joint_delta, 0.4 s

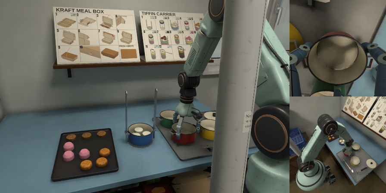R joints 2 32 112 0 29 -72, 440 -23 53, -1 -1 -100, 34 94 -1, 113, tips 0 -66 148, 56 31 147, -56 31 147. Torso joints 281. Base. Camera -277 431 545, 88 -31 -37, -32 -95 3

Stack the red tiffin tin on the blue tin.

R497413478501609511485t500514501i478488500m523488500 B500500500
